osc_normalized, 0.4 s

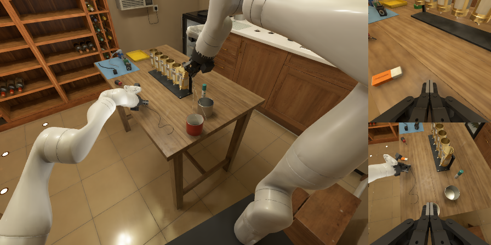R 543 -341 332, 54 0 -84, -1 -100 0, 0. L 854 -172 29, 61 -45 -65, -60 -80 0, 0. Camera 17 -37 650, 64 -32 -70, -45 -89 0

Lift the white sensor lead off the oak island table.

[-0.091, -0.089, 0.063, 0.001, -0.005, -0.005, 0.99, 0.000, 0.000, 0.000, 0.000, 0.000, 0.000, 1.00]
